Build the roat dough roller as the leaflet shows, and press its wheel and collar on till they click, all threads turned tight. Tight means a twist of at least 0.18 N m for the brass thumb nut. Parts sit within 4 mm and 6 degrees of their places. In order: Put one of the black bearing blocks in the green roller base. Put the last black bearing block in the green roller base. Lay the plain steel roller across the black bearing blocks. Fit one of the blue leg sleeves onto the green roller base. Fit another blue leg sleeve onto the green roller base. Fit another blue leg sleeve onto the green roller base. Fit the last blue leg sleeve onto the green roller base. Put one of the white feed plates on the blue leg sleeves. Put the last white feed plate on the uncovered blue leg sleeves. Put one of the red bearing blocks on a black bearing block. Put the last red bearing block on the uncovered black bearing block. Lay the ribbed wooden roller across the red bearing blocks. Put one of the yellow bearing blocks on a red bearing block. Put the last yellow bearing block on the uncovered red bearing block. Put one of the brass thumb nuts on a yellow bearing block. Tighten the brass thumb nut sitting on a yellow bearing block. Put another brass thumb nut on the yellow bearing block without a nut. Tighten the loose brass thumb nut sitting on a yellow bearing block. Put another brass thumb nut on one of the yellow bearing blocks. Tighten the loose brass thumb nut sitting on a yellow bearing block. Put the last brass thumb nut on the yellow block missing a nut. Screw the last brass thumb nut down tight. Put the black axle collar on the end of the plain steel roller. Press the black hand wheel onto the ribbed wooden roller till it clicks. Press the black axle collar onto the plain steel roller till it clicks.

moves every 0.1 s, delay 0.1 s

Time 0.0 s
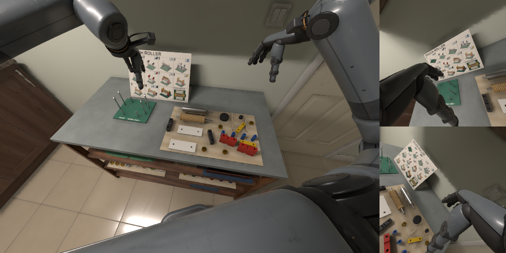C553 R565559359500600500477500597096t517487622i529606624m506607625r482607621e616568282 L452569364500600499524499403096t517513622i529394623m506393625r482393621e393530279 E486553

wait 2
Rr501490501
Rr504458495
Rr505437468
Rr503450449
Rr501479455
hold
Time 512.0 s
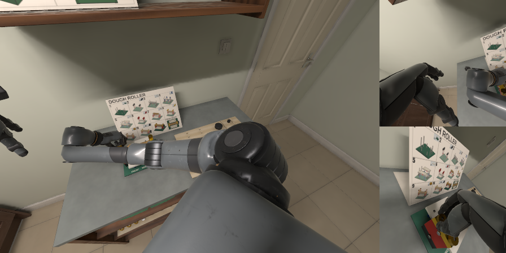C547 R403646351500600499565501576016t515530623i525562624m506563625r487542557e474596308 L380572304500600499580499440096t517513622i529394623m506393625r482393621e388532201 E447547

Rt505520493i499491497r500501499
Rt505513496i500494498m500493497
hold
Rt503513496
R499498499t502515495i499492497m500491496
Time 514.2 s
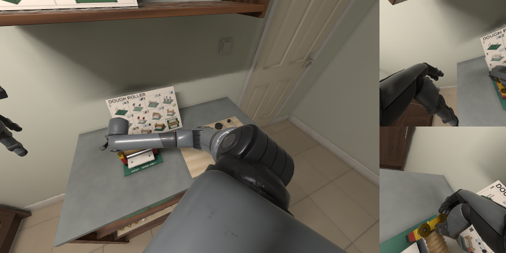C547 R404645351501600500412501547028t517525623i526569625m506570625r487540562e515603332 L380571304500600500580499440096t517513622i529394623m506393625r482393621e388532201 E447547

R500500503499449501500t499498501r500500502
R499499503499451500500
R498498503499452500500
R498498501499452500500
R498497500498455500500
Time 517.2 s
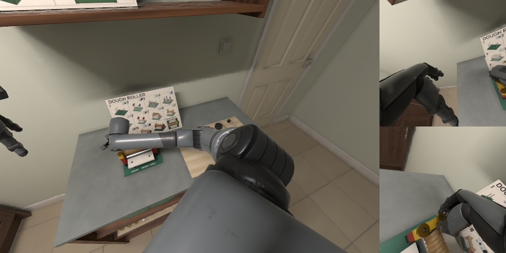C547 R404646352500600499423501564016t516531623i525564625m506563624r487540560e513605329 L380571304500600499580499440096t517513622i529394623m506393625r482393621e388532201 E447547

R498498500500557499500
R498499500500556499500e450492475
R498499500501556499500r500501499
R499498501501556499500
R499498501500554499500
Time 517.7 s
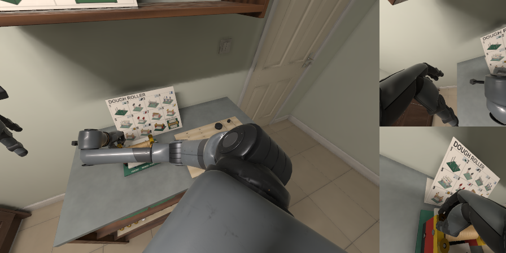C547 R403646352499600499518502598016t516531623i525563624m506562624r487541557e489605314 L380571304500600499580499440096t517513622i529394623m506393625r482393621e388532201 E447547

R499498500500535498500
R499498499500513498500
hold
R500498499500500500500
hold
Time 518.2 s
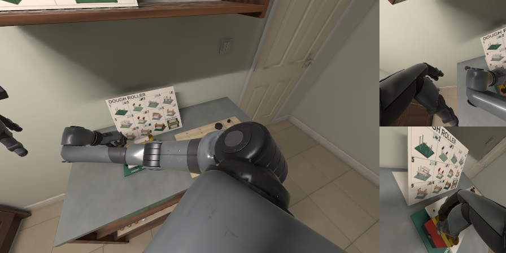C547 R403646351500600499565501576016t515531623i525563624m506563624r487542557e473595307 L380571304500600499580499440096t517513622i529394623m506393625r482393621e388532201 E447547

hold
hold
hold
R500499500500497500500t503511497i500494498m500495498
R500499500500491500500t500501500i500499500m500499500e510506507
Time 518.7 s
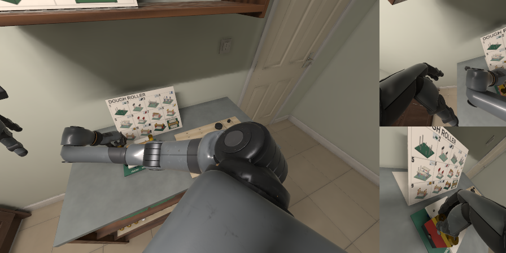C547 R403646351500600499565501576016t516531623i525563624m506563624r487542557e473595307 L380571304500600499580499440096t517513622i529394623m506393625r482393621e388532201 E447547

R500499500500473500500t500499500i500501500m500501500
R500499500500454500500t500499500i500501500m500501500
R501500499500445500500t500498500i500502500m500501500e553526528
R502500499500444500500t500498500i500503500m500502499
R502501499499444500500t500495500i500504500m500504500r500499503
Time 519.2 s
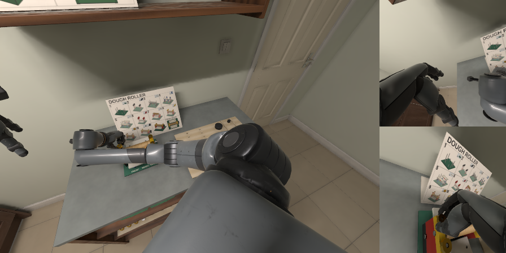C547 R403645352500600500511500599021t516528624i525565625m506565625r487542557e490605316 L380572304500600499580499440096t517513622i529394623m506393625r482393621e388532201 E447547

R502501500499445500500t501495500m500504500r500499505e547499529
R502501500499444500500t501497500i500502500r500498506
R502500500499444501500t501500500r500499506
R501500501499445501500
R501501502499445501500r500500503
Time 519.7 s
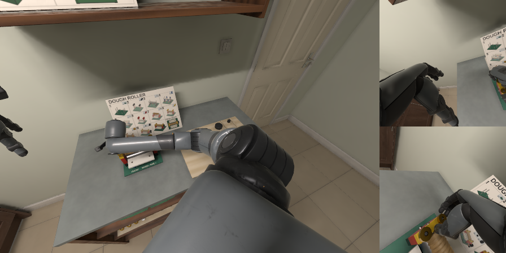C547 R403645352501600500418501558029t517524624i526569625m506570625r487540564e513604331 L380571304500600500580499440096t517513622i529394623m506393625r482393621e388532201 E447547

R501501503499447500500t499500500
R501501504499451500500
R499500503498452501500
R499499502498452500500
R499498500499453500500
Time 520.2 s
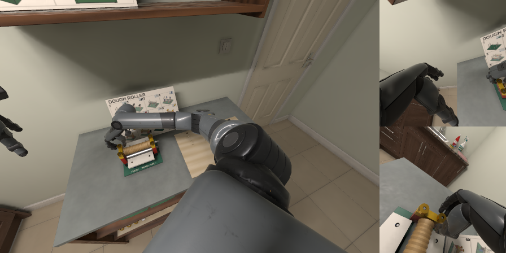C547 R404646352500600501407501464029t517524624i526569625m506570625r487540567e511590341 L380572304500600499580499440096t517513622i529394623m506393625r482393621e388532201 E447547

R499498500499456500500
R499499500499459500500
R499499500499470500500
R500499499
R501499499500497499500
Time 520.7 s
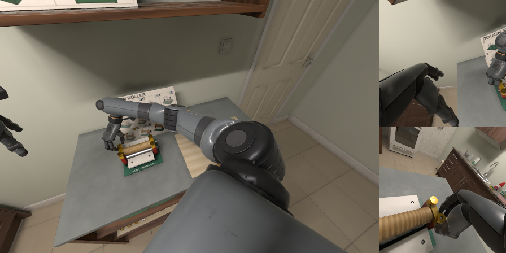C547 R403646352499600499458499409029t517524624i526569625m506570625r487540567e487580335 L380572304500600499580499440096t517513622i529394623m506393625r482393621e388532201 E447547

hold
Rt500501500i500499500m500499500
R500501500500502500500t500505500i499494500m500494500
R500501500500505500500i499490500m500490500
R500500500500517499500t500505500i499495500m500495500
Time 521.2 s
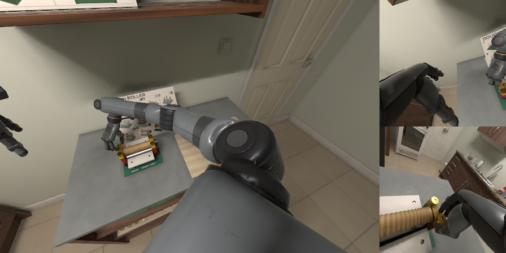C547 R403645351500600499459499409025t517526624i525567625m506568625r487540567e485580335 L380571304500600499580499440096t517513622i529394623m506393625r482393621e388532201 E447547

R501500501500532499500t500502500i500501500m500495500
R502500501500542500500t501508497i500495498m500498498r500500499
R502500500500547501500t502516495i499490497m500494497r500500497
R501500498500548501500t503520493i499487496m500491495e544522502
R501499498500549501500t503518494m500490496r500500497
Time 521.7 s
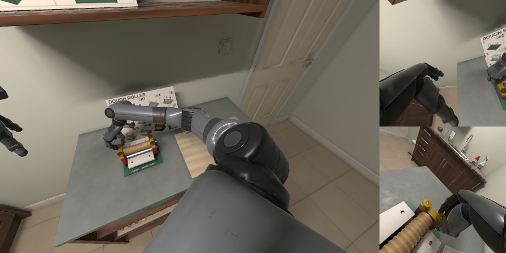C547 R403646352501600500415501448017t516530623i525565625m506562624r487540565e506588341 L380572304500600499580499440096t517513622i529394623m506393625r482393621e388532201 E447547

R500499498500549500500r500500497e523524488
R500499498500550500500m500491496r500500497
R499498497501553500500r500500497
R499498498501556500500
R498498498501557500500t504518494r500501497
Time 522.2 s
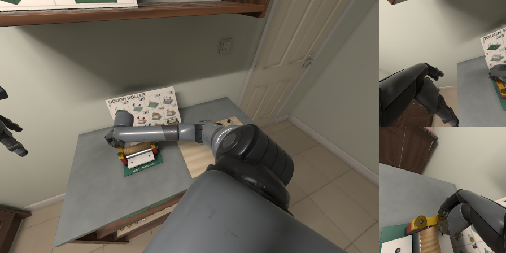C547 R404646352501600499408501539016t516531623i525564625m506562624r487540561e516601334 L380572304500600499580499440096t517513622i529394623m506393625r482393621e388532201 E447547

R498498498501557500500
R498498499501557500500
R498498499501556499500r500501499e451497472
R498498499501556499500e447486476
R497498500501557499500
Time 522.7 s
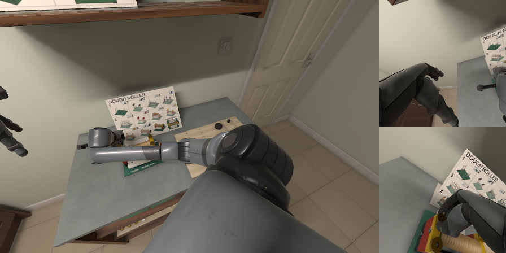C547 R404646352500600498489502599016t516530623i525564625m506561624r487541557e497608318 L380571304500600499580499440096t517513622i529394623m506393625r482393621e388532201 E447547

R497498501501557499500m500492497r500501499
R498498500501543499500
R498498499501521499500
R498498500
Rt506519494
